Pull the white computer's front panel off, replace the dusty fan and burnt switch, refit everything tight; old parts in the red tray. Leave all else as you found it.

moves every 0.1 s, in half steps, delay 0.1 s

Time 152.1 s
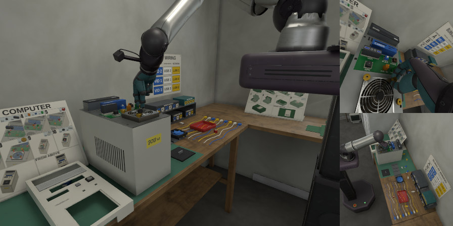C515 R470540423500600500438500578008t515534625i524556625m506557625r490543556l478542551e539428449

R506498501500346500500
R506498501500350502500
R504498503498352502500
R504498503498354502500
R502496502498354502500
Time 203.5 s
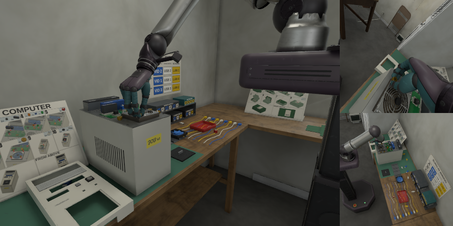C515 R473541394499600500467500406008t515534624i523557625m506556625r490543556l478542551e531422438

R500498502500342498500
R500498500500342498500
R500498500501344496500e414554434
R498498498503344496500
R498498498502346498500
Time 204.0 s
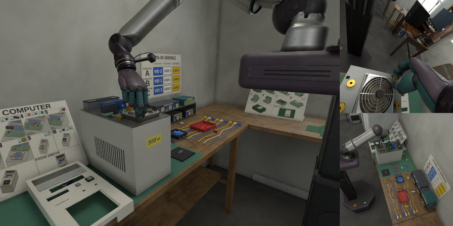C515 R473541394499600500567501426008t515534624i523557625m506557625r490543556l478542551e515432429

R498498498502360498500
R500498498500382498500
R500498498502422498500
R500498498500458498500
hold
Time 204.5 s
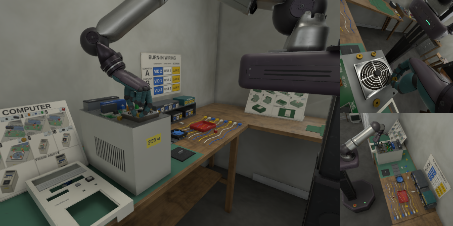C515 R473541394500600500600500499008t514535624i523557625m506557625r490543556l478542551e508434418

R500498498500494500500
hold
R502498498
Rt499509497i499495498m500495498
Rt500503499i500498499m500498499
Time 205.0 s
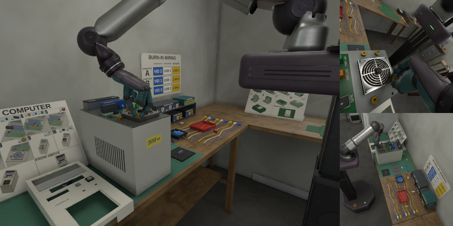C515 R473540394500600500600500503008t515535624i524558625m506558625r490543556l478542551e508434418

R502498500500506500500t500499500i500501500m500501500
R502498500500532500500t500497500i500503500m500503500
R504498501500564500500t500495500i499505500m500505500
R504496501500600502500t500494501i499507500m500507500r500498504l500499504
R504494503500628502500t500497501l500499503
R504490503500646502500i500502500m500503500r500498507l501498506
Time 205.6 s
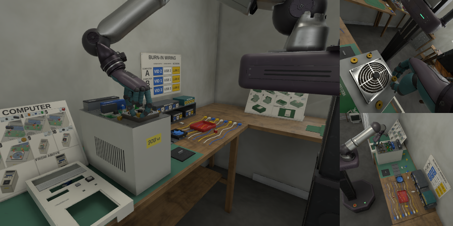C515 R473540394500600501592501460022t514529624i523566626m506565625r490541559l478541553e512434424

R504490503498656500500l500500503
R504490501498660500500t501500500m500499500r500500504l500500503
R504492501498660500500r500500502l500500502e586442554
R504494503498660502500r500500502e587438539
R504496503498660502500r500500502
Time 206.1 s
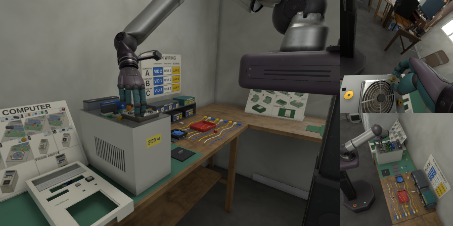C515 R473539393500600501510501401022t515529625i523566625m506565625r490541564l478540558e526424436

R505498505498658502500l501500501
R506498503500656502500
R507500505500654500500
R510500504500652500500l500499501
R510500504500654500500e517528540
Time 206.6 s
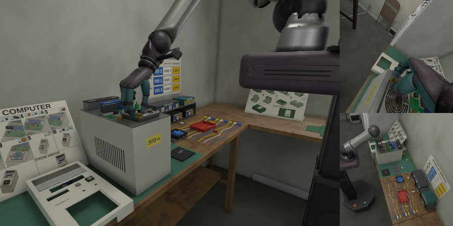C515 R472539393500600500419500442022t515529625i523566625m506565625r490541566l479539559e539417440

R510500504502656500500e483542526
R510498504502658500500e445546499
R508498501502658500500e414544467
R508498499502658500500e397544441
R506498499504658501500e393546429
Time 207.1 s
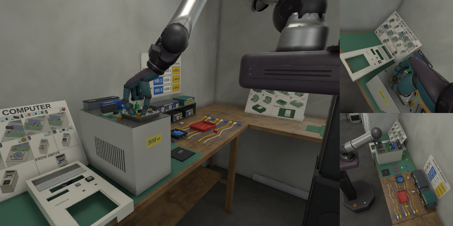C515 R473539394500600498410501543022t515529625i523566625m506565625r490541566l479539560e530425440

R506498499504658501500
R507496497504658499500
R507498495502660498500e421560442
R507498495502660498500
R507498495500660498500
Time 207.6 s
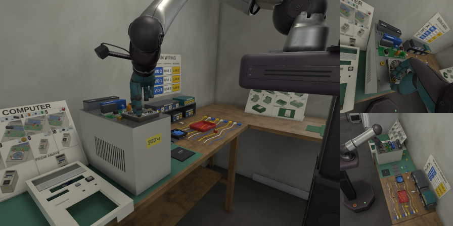C515 R473539394499600499495501600022t515529625i523566625m506565625r490541566l479539560e513435428

R507498497500658498500
R505498497500658498500
R502498498500658498500e487556516
R502500498500660498500
R502502500500660500500
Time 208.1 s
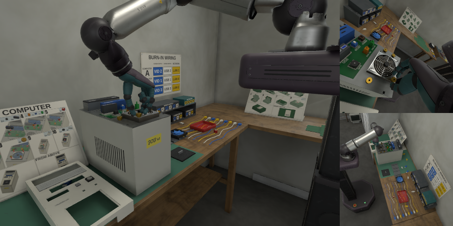C515 R473539394499600500586501551022t515529625i523566625m506565625r490541566l479539560e509445428

R502504500498658500500
R502504500498656500500
R502504500498640500500
R502504500498620500500
R502502500498580500500
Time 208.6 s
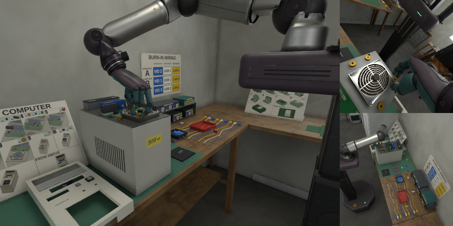C515 R473540394500600501590500456022t515529625i523566625m506565625r490541566l479539560e516449440

R502500500498546500500
hold
hold
hold
hold
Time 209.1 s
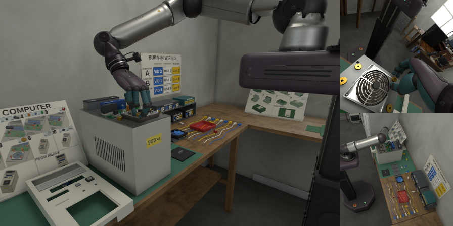C515 R473540394500600500579500439022t515529625i523566625m506565625r490541566l479539560e519449443

Rt500506500i500495500m500495500
hold
Ri500495500m500494500
R504498501500498502500t500505500i500494500m500494500
Rt500500499m500494500
R504498501500494500500m500500499
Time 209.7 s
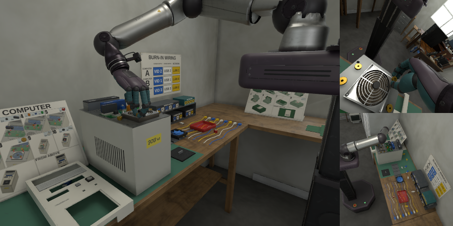C515 R473540394500600500579500439011t515534625i523559626m506559626r490541566l479539560e519449443

R504500501500470500500t500507498i500498499m500497498l500500499
R502500500502438500500t501514496i499496498m500495497r500500497l501500498
R502500500502400500500t501517495i499494497m499492497l501500497
R502498498502372500500r500500497
R504498499500354500500r500500497l501500497
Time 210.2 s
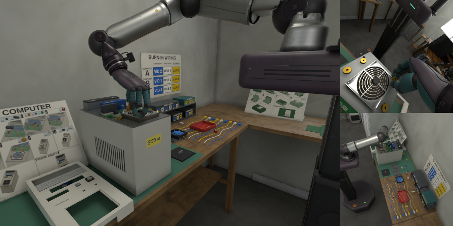C515 R473541394499600500595501470008t516535624i524558625m506558625r490541563l479539557e513450437

R504498499500346498500r500500497
R504498499502342498500r500500497l501500498
R504498499502342498500r500500497l500500498
R504496501502342498500
R504498501502342498500r500501497l500501498e512452488
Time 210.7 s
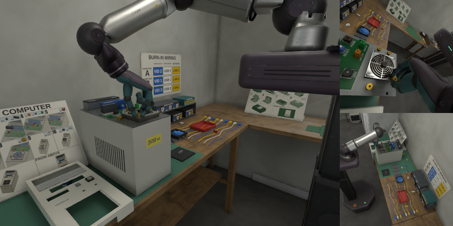C515 R473541393499600499574501567007t516535624i524558625m505557625r490540559l479539554e508444426

R504498501502340500500
R504498501502340500500
R504498501502340500500r499501499l500501499e551442533
R504498501502342500500
R504498501500342500500
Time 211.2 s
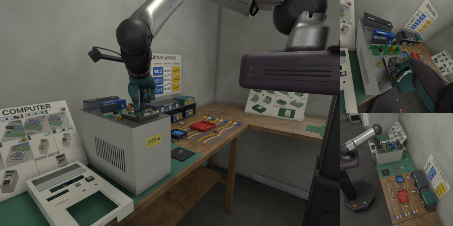C515 R473541393500600500476500597007t516535624i524557625m505557625r490541557l479540552e516433430

R504498501500342500500t500515495r500501499l500501499e592448569
R504498501500340500500
R504498501500340500500
R506498501500340502500e600462558
R506498503500340502500
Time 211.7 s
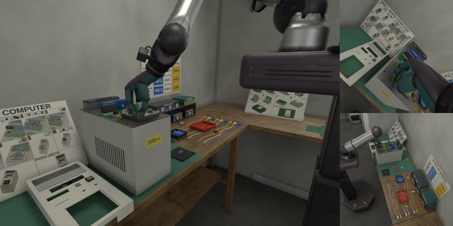C515 R473540393501600500403501525008t516534624i524556625m505556625r490542556l478541551e534423442

R504498503498342502500
R502498502498344500500
R502498502498346500500e480490472
R502498502498346500500t499516495m501496498r500501500
R502498502498344500500
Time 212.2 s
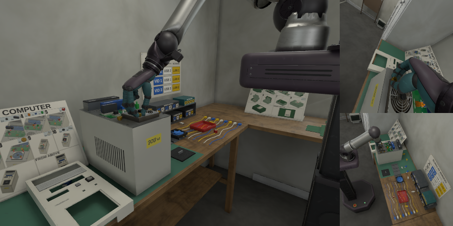C515 R473540394500600501431500428008t516534624i524556625m505556625r490542556l478541551e536419440

R502498502500344498500
R502498502500342498500e418554469
R502498500500342498500
R502498500501342496500
R502498500503342496500
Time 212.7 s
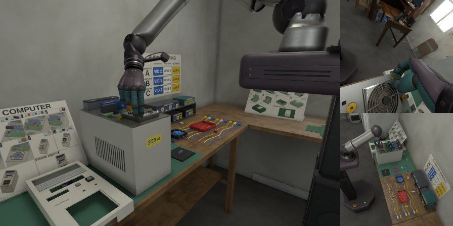C515 R473540394498600500530501405008t516535624i524557625m507557625r490543556l478541551e522428434

R500498498503342496500
R500498498502346498500
R500498498503360496500
R502498498503382496500
R502498498502420498500m499493497
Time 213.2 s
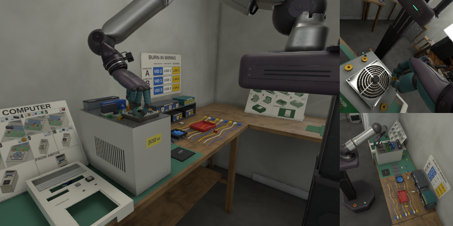C515 R473540394499600500597501476008t515535624i524558625m507558626r490543556l478541551e510435421

R502498500500456498500
hold
hold
hold
hold
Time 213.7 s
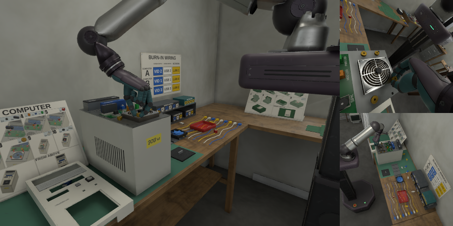C515 R473540394500600500600500503007t515536624i524558625m506558626r490543556l478541551e508435418

Rt500510497i499495499m500494498
R504498499500506500500t500504499i500498499m500498499
R504498499500532500500t500499500i500501500m500501500
R504498501500562502500t500497500i500503500m500503500
R504496501500600502500t500495500i500505500m500505500
R504494503500628500500t500494500i499507500m500507500r500498503l500500503
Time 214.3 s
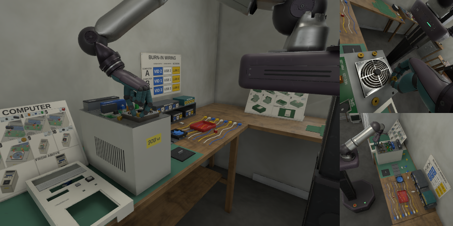C515 R473540394500600500599500484012t515533624i524560625m506560626r490543556l478541551e510435422

R504490503500646500500m500505500r500499503l500499503e557470567
R504490503498656500500t500498500i500502500r500498507l501498506e570458567
R504490501498660502500r500500504l500499503
R504492501498660502500i500499500r500500504
R504494503498660502500m500499500r500500502l500500502
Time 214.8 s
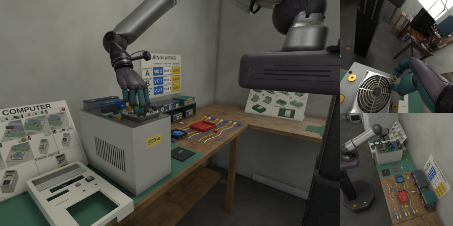C515 R473539393500600501541501409023t515528624i524566625m506566626r490541562l478540556e523426434

R504496503498660502500
R504498503498660502500r500500502
R506498503498656502500r500500502l500500502
R507498505500654500500r500499501
R507500505500652500500r500499501
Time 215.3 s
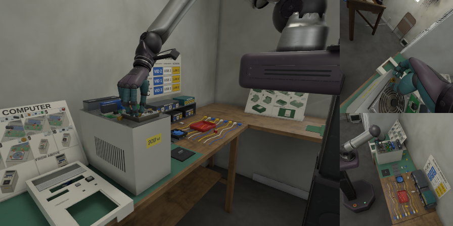C515 R473539393500600500440500420022t515528624i524565625m506565626r490541565l478540559e538417440

R508500503502652500500l501499501e513522531
R508500503502654500500
R510498502502656500500
R510498502502658500500e417542465
R508498499502660500500e398542444
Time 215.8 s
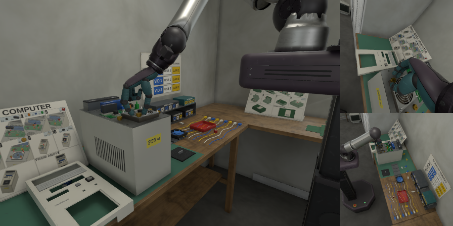C515 R473539394500600499401500512022t515528624i524565625m506565626r490540566l479539560e534423441

R506498499502660500500e394548431
R506496499504660501500
R507496497504658499500
R507496495502658498500e423560442
R507498495502658498500
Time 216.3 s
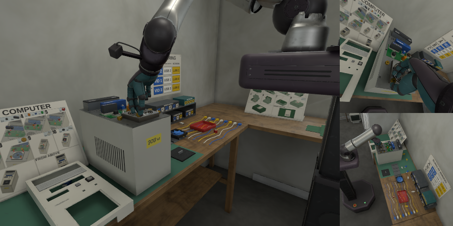C515 R473539394499600499464501593022t515528624i524565625m506565626r490540566l479539560e516432429

R507498495500660498500
R505498497500660498500
R503498496500660498500
R503498496500658498500e485556516
R502500498500658498500
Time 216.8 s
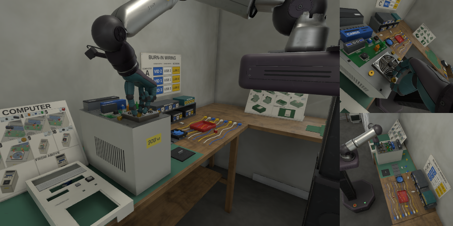C515 R473539394499600500565501576022t515528624i524565625m506565626r490540566l479539560e509443426

R502502500500658500500
R502504500500658500500
R502506500498656500500
R502504500498642500500
R502504502498620500500
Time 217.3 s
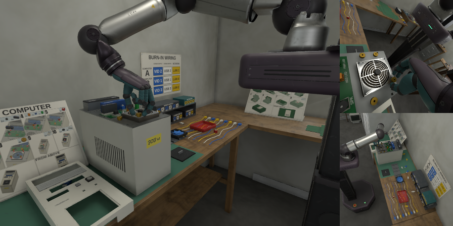C515 R473540394500600501598501480022t515528624i524565625m506565626r490540566l479539560e514448437

R502502500498580500500
hold
R502500500500518502500
R502498500
hold
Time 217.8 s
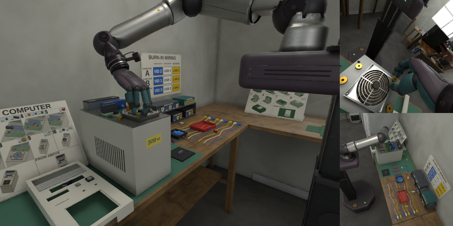C515 R473540394500600500580500439022t515528624i524565625m506565626r490540566l479539560e518448443

hold
Rt500505500i500495500m500494500
hold
Rt500505500i500495500m500494499
Rt500505500i500495500m500494499
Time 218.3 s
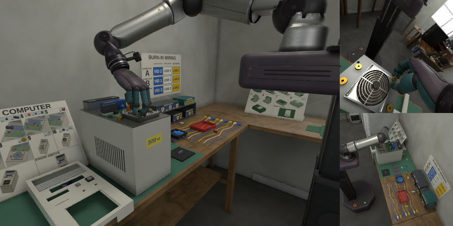C515 R473540394500600500579500439013t515533625i524561625m506560626r490540566l479539560e519448443

Rt500505500i500495500m500499499
R504500501500494500500t500500499i500495500
R502500500500470500500t500504498i500498499m500497498
R502500498500438500500t500509497i499497498m500494498r500500498l500501498
R502498498500400500500t501512497i499496498m500493498r500500497l501500497
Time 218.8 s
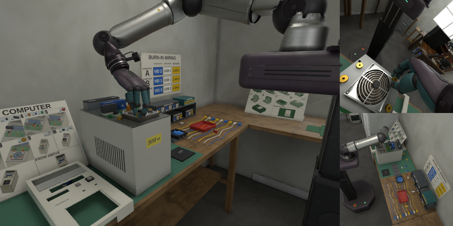C515 R473540394500600500586500450010t515534624i524558625m506559625r490540566l479539560e517449441

R502498498500372500500
R502498498500354498500t501512496i499495498r500500497l501500497
R504498499502346498500t500514496i498494498m500493497r500500497
R504498499502342498500t500515495i498493498l500500497
R504498501502340498500r500500497l500500498
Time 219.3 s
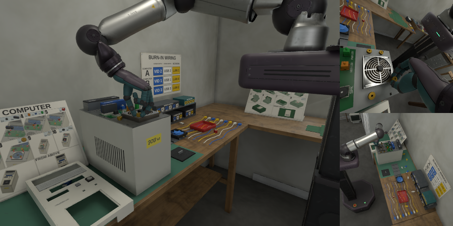C515 R473540394499600500592501540009t516535624i524558625m506558625r491540561l479539555e509447429

R504498501502340498500l500500498
R504498501502340498500r500501497l500501498
R504498501502340500500e526448504
R504498501502340500500
R504498501500342500500i499494498r499501498l500501499
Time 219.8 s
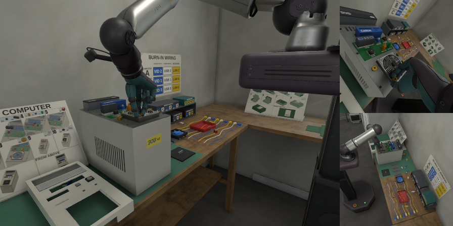C515 R473540394500600500508500600008t516534624i523557625m506558625r491541558l479540552e511437426

R504498501502342500500
R504498501502342500500e577446558
R506498501502340500500i499495498r500502499l500501499
R506498501500340500500e604456577
R506498501500340500500
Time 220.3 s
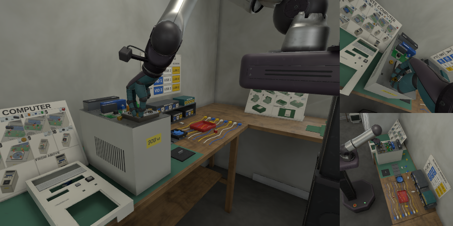C515 R473540393500600500416500554008t516534625i524556625m506557625r490543556l478542551e526426437

R506498501500340500500
R506498501500340500500
R504498503500342502500
R504498503498344502500
R504498503498346500500e483496483
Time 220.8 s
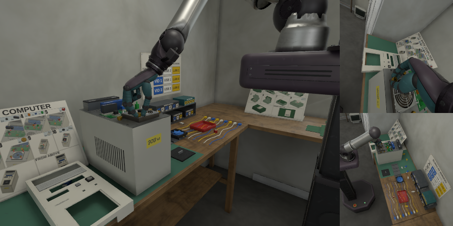C515 R473540393500600501412500452009t516533625i524556625m506557625r490543556l478542551e539419441

R504498503498346500500
R502498502500344498500e441530478
R502498502500344498500
R502498502500342498500t499516495
R502498502500342498500e412560460
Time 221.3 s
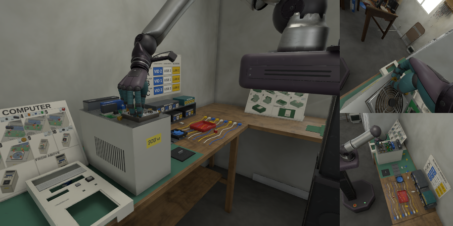C515 R473540394499600501498500400009t516534625i524557625m506557625r490543556l478542551e529424438

R500498502500342498500
R500498500500342498500
R500498500503342496500
R500498498503344496500
R500498498503360496500
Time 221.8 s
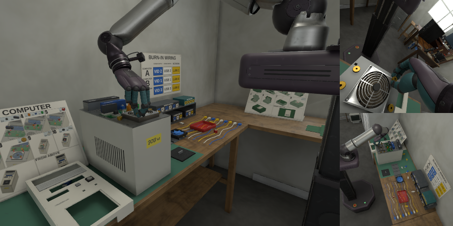C515 R473540394499600500587501451008t516535624i524557625m506558625r490543556l478542551e513433426

R500498498502382498500
R500498498500420498500
hold
hold
hold
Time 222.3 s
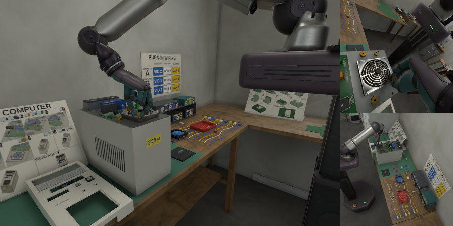C515 R473540394500600500600500502008t515535624i524558625m506558625r490543556l478542551e508435419

Rt499510497i499496499m499495498
hold
Rt499507498i499497499m500496499
Rt500502499i500498499m501499499
R504498499500506500500t500499500i500501500m501501500
R504498501500530502500t500497500i500503500m500503500
R504498501500562502500t500495500i500505500m500505500
R504496503500600502500t500494500i499506500m500506500r500498504l500498504
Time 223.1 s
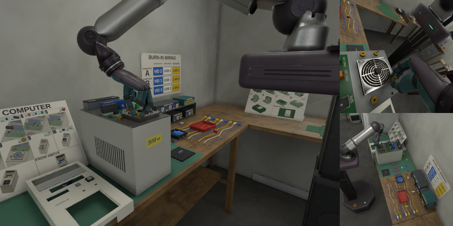C515 R473540393500600500600500495013t515533624i524561626m506561626r490543556l478542551e509435420

R504494503500628500500t500496500r500499504l500499503
R504490503500646500500m500502500r500498507l501498506
R504490503498656500500l500500503e572458567
R504490503498660500500i500499500r500500504l500500503
R504492503498660500500r500500502l500500502
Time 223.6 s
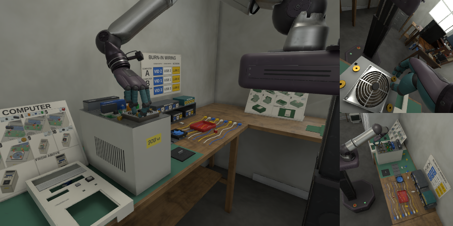C515 R473539393500600501560501420023t515528624i523566626m507566626r490541563l478540557e520429432

R504494503498660502500r500500502
R504496503498660502500
R506498503498660502500r500500502l500500501
R506498503500658502500
R507500505500654500500
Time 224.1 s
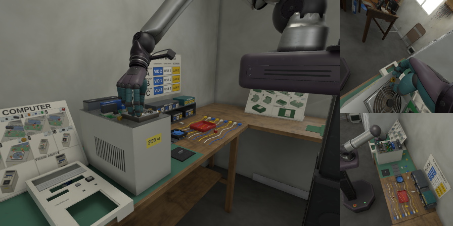C515 R473539393500600500458500409022t515528624i524565626m507566626r490541566l478540559e536418439

R507500505500652500500l501499501
R509500506500652500500e513520529
R510498504502654500500e481534517
R510498502502656500500
R508498501502658500500
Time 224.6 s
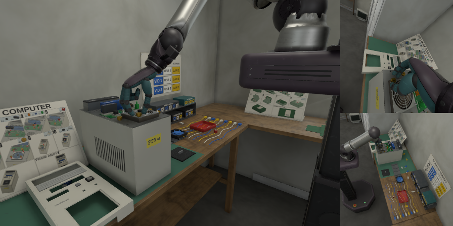C515 R473539393500600499400500490022t515528624i524565626m507566626r490541566l479539560e537421442

R508498499502660500500e399540440
R506498499504660501500e395544429
R507498497504658499500
R507498497504658499500
R507496495502658498500e422558444
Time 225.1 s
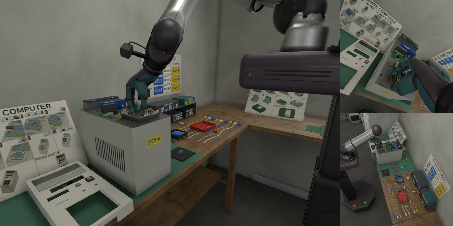C515 R473539394499600499445501583022t515528624i524565626m507566626r490541566l479539560e519429430

R507496495502660498500
R507498497500660498500
R505498497500660498500
R503498496500658498500
R502498498500658498500
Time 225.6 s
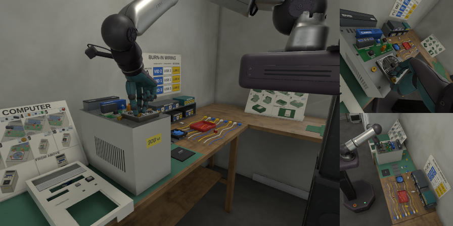C515 R473539394499600500548501588022t515528624i524565626m507566626r490541566l479539560e509440425

R502500498500658500500e498552532
R502502500500660500500
R502504500498658500500
R502504500498656500500
R502506500498642500500
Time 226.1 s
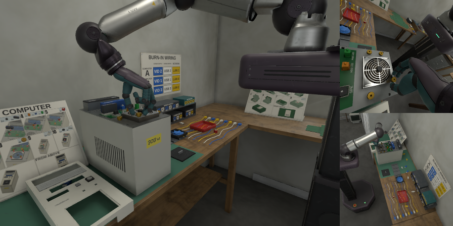C515 R473539394499600501600501500022t515528624i524565626m507566626r490541566l479539560e512447434

R502504502498620500500e551512570
R502502500498582500500
R502500500
hold
hold
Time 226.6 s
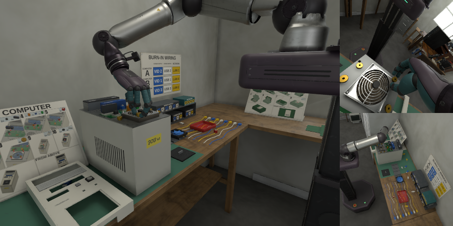C515 R473540394500600500580500440022t515528624i524565626m507566626r490541566l479539560e519449443

hold
hold
Rt500505500i500494500m500494500
hold
Rt500505500i500493500m500494500
Rt500504500i500493499m500494499
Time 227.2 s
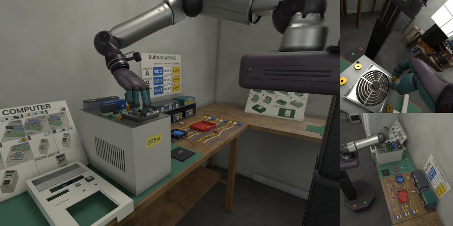C515 R473540394500600500579500439014t515532624i524560626m507561626r490541566l479539560e519449443

Rt499500500i500493500m500494500
R502498500500494500500t500503499i500497499m500498499
R502500500500470500500t500509497i499496498m499497498r500500498l500501498
R502500502500438500500t501516495i498494496m499495496r500500497l500500497
R502498500500400500500i498493497m499493497l501500497
